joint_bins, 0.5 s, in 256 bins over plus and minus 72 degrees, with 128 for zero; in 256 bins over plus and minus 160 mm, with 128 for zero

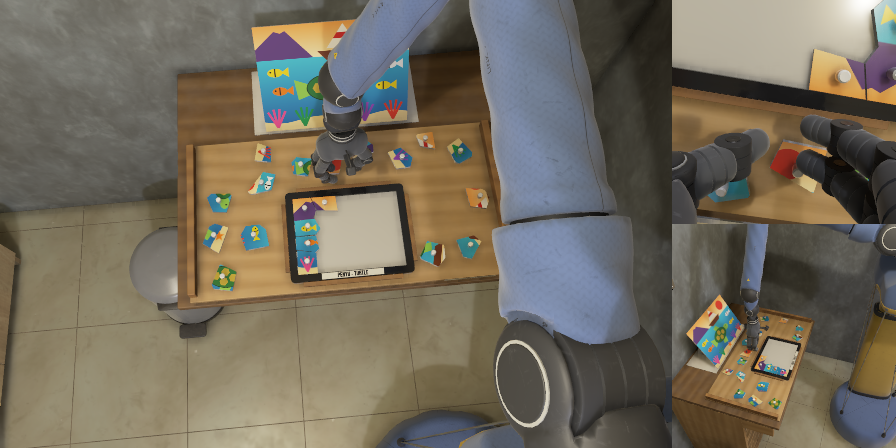R joints 18 105 -82 107 -25 -1 90, 227 -812 77, 1 1 -100, 100 6 1, 22, tips 0 -23 177, 15 22 179, -15 21 178. Torso joints 914. Base. Camera 322 -210 1348, -5 -35 -94, -99 14 0

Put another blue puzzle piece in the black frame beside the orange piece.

125 129 120 113 139 142 122 37 128 128 128 128 128 128 128 128 128 128 128 128 128
